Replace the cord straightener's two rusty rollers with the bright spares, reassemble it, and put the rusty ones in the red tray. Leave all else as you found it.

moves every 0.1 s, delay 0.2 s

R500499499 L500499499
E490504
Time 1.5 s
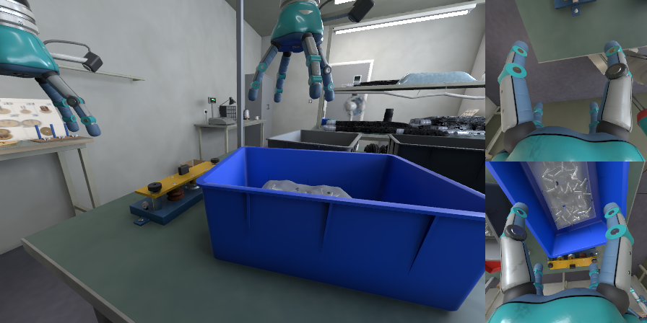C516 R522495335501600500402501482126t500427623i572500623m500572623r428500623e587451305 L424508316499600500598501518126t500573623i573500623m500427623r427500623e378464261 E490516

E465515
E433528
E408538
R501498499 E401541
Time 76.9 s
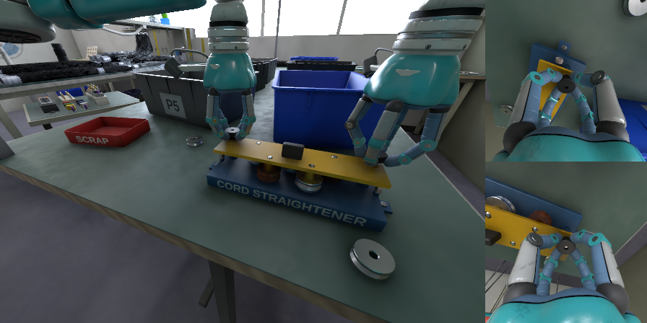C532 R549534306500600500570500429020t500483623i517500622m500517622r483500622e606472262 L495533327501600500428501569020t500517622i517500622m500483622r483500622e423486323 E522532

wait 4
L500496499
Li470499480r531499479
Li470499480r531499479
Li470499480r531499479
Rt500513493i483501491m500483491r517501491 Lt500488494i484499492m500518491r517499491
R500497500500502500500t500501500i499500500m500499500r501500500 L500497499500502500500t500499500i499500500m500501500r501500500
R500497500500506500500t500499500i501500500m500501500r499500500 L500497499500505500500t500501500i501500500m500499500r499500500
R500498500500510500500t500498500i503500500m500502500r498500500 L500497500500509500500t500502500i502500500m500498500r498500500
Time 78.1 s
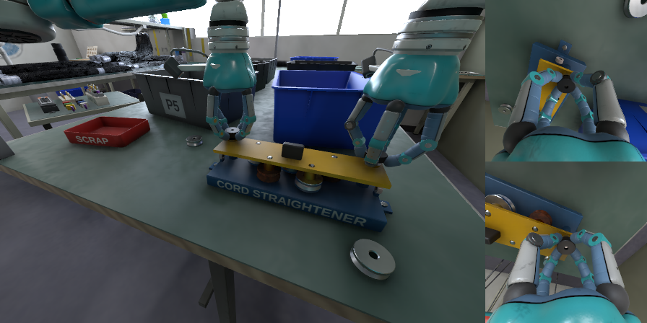C532 R549534306500600499571500429021t500483623i517500622m500517622r483500622e606472262 L495533327501600500427501569021t500518622i517500622m500483623r483500622e423486323 E522532

R500499500500522500500t500497499i503500499m500503499r498500499 L500498500500521500500t500503499i503500499m500497499r497500499
R499499499500538500500t500494499i505500500m500505499r496500499 L500499499500538500500t500503499i503500499m500497499r497500499
R499499499500549500500t500495500m500506500r495500499 L499499499500548500500r497500500
R499499499500552500500m500504501r496500500 L499499499500552500500t500501500m500498500
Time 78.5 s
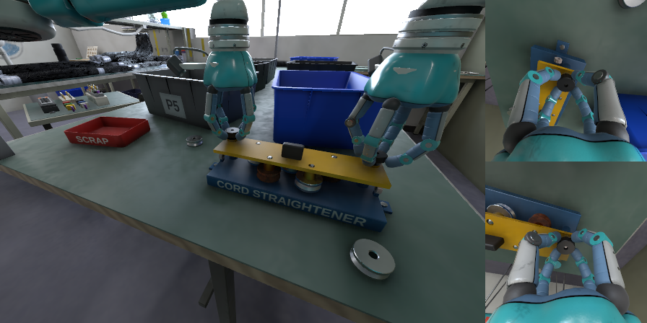C532 R549534307500600500557500418027t500480623i520500622m500520623r479500623e606472262 L495533327501600499440501580027t500521623i521500623m500480623r480500623e423485323 E522532

R500499499500553500500i502500501e500499500 L500499499500553499500t500501501i502500501m500497501r498500501
R500498499500553500500m500500501 L500499499500553499500t500502501i502500501m500497501r498500501
R500498499499553500500 L499498499501553500500i502500501
R500499498499553500500 L499498499501553500500m500498500r498500500
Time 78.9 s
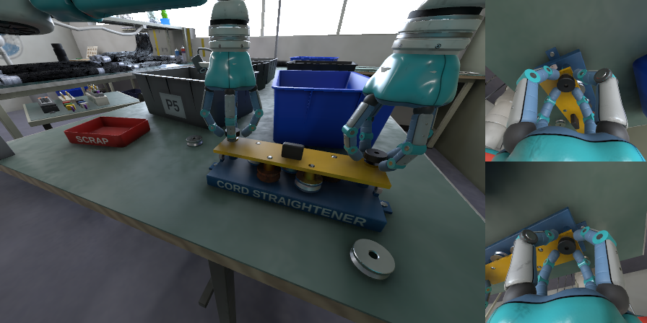C532 R549534306500600500487500401037t500475623i524500623m500526623r475500623e606473262 L495533327500600499510501600032t500523622i523500622m500478623r477500623e423484324 E522532

R500499499500553500500 L500498499500553500500i501500500
R499498499500553500500e500499500 L500499500500553500500i501500500
R499498499500552500500 L500499500500553499500
R500498500500553500500 L500498499500553499500
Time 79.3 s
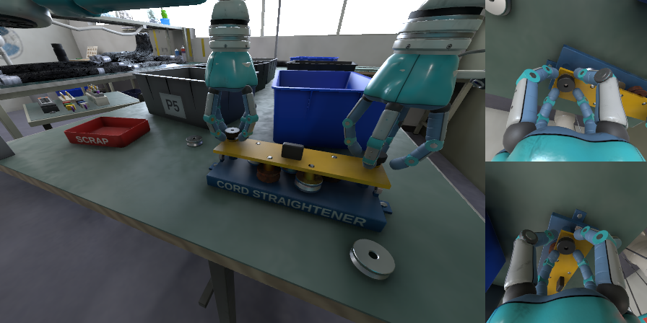C532 R549534306500600500421500439036t500475623i525500623m500525623r475500623e606473262 L495533327499600499577501564036t500525623i524500623m500475623r475500623e423482324 E522532

R500499500500553501500 L499498499501553500500
R500499499500553500500 L499498499501553500500
R500499499500553500500e500500500 L500499499500553500500
R499498499500553500500 L500499499500553500500
